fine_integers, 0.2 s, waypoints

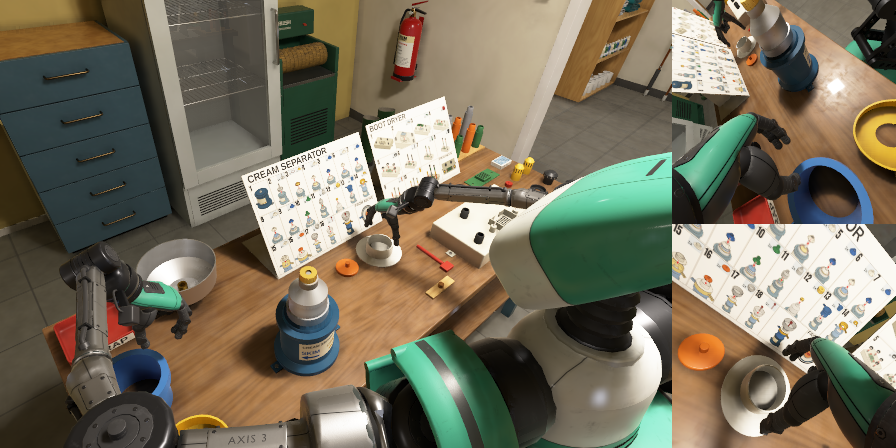R 696 -94 812, 0 0 -100, 94 34 0, 96, tips 15 -9 124, 24 102 125, 7 102 125, -10 40 66, -22 39 59. L 458 508 904, -8 22 -97, -33 92 23, 44, tips 16 -17 124, 24 -76 126, 6 -76 125, -10 -40 66, -22 -39 60. Camera -80 401 1586, 70 -31 -64, -36 -93 6
69635,-9424,81167,-18003,-25684,1,9600,1470,-909,12357,2392,10231,12489,650,10244,12523,-973,4050,6567,-2177,3944,5907,45753,50818,90374,5278,-30309,-3581,4408,1552,-1722,12410,2355,-7623,12562,631,-7636,12494,-990,-3992,6594,-2153,-3870,5969

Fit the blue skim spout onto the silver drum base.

69649,-9421,81206,-18004,-25688,3,9540,1476,-908,12359,2386,10227,12491,642,10293,12470,-977,4048,6575,-2085,3952,5840,45718,52327,87116,5286,-30281,-4066,4453,1571,-1736,12397,2356,-7606,12560,654,-7648,12505,-996,-3995,6593,-2132,-3865,5973
